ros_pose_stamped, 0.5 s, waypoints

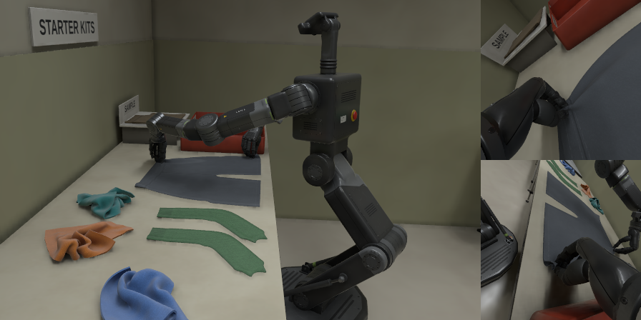R 391 -74 17, -1 7 -100, -17 98 7, 0, tips 16 42 122, 22 57 125, 5 56 124, -13 53 122, -28 53 109. L 658 269 19, 2 -2 -100, -70 71 -3, 2, tips 14 -34 125, 22 -50 126, 3 -51 126, -13 -47 121, -28 -49 109. Base. Camera -725 1603 602, 55 -78 -29, -81 -59 4
right_pose: {position: {x: 0.3913, y: -0.0742, z: 0.0169}, orientation: {x: 0.085, y: -0.996, z: -0.036, w: 0.004}}
right_gripper: {position: 0.0000}
right_thumb: {thumb_x: 0.0165, thumb_y: 0.0420, thumb_z: 0.1225}
right_index: {index_x: 0.0221, index_y: 0.0573, index_z: 0.1253}
right_middle: {middle_x: 0.0048, middle_y: 0.0564, middle_z: 0.1244}
right_ring: {ring_x: -0.0131, ring_y: 0.0531, ring_z: 0.1219}
right_little: {little_x: -0.0277, little_y: 0.0530, little_z: 0.1091}
left_pose: {position: {x: 0.6577, y: 0.2685, z: 0.0185}, orientation: {x: -0.381, y: 0.924, z: -0.016, w: 0.007}}
left_gripper: {position: 0.0015}
left_thumb: {thumb_x: 0.0143, thumb_y: -0.0339, thumb_z: 0.1250}
left_index: {index_x: 0.0222, index_y: -0.0498, index_z: 0.1255}
left_middle: {middle_x: 0.0028, middle_y: -0.0510, middle_z: 0.1256}
left_ring: {ring_x: -0.0126, ring_y: -0.0472, ring_z: 0.1212}
left_little: {little_x: -0.0275, little_y: -0.0493, little_z: 0.1092}
base: {forward: 0.0000, left: 0.0000, turn_left: 0.000}

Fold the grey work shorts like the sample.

right_pose: {position: {x: 0.3830, y: -0.0600, z: 0.0684}, orientation: {x: 0.090, y: -0.996, z: -0.020, w: 0.003}}
right_thumb: {thumb_x: 0.0188, thumb_y: 0.0690, thumb_z: 0.1083}
right_index: {index_x: 0.0199, index_y: 0.0387, index_z: 0.1173}
right_middle: {middle_x: 0.0044, middle_y: 0.0488, middle_z: 0.1211}
right_ring: {ring_x: -0.0128, ring_y: 0.0513, ring_z: 0.1212}
left_pose: {position: {x: 0.6548, y: 0.2723, z: 0.0363}, orientation: {x: -0.381, y: 0.925, z: -0.015, w: 0.006}}
left_gripper: {position: 0.0000}
left_thumb: {thumb_x: 0.0193, thumb_y: -0.0714, thumb_z: 0.1071}
left_index: {index_x: 0.0181, index_y: -0.0291, index_z: 0.1152}
left_middle: {middle_x: 0.0050, middle_y: -0.0405, middle_z: 0.1205}
left_ring: {ring_x: -0.0125, ring_y: -0.0479, ring_z: 0.1211}
left_little: {little_x: -0.0276, little_y: -0.0498, little_z: 0.1092}
base: {forward: 0.0001, left: 0.0000, turn_left: 0.000}
